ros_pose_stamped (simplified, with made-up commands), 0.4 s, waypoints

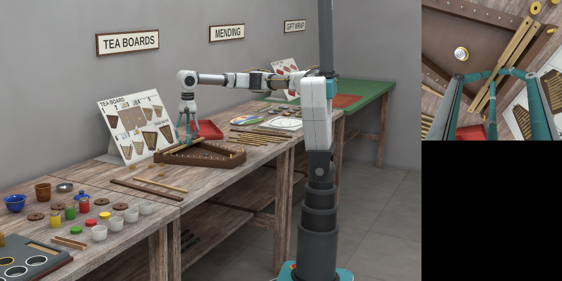R 631 -178 63, 0 0 -100, 98 -19 0, 21, tips 0 -6 200, 18 14 200, -17 13 200. Base. Camera -212 1920 687, 32 -91 -26, -94 -33 1
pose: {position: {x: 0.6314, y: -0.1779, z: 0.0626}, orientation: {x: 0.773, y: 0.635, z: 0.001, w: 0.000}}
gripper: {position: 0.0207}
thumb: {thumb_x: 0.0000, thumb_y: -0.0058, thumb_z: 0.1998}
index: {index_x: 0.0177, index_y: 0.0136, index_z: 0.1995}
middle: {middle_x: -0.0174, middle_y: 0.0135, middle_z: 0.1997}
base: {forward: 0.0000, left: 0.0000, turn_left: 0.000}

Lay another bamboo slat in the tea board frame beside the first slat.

pose: {position: {x: 0.6317, y: -0.1772, z: 0.0537}, orientation: {x: 0.773, y: 0.635, z: 0.001, w: 0.001}}
gripper: {position: 0.0057}
thumb: {thumb_x: 0.0000, thumb_y: 0.0007, thumb_z: 0.1977}
index: {index_x: 0.0177, index_y: 0.0108, index_z: 0.1994}
middle: {middle_x: -0.0177, middle_y: 0.0106, middle_z: 0.1994}
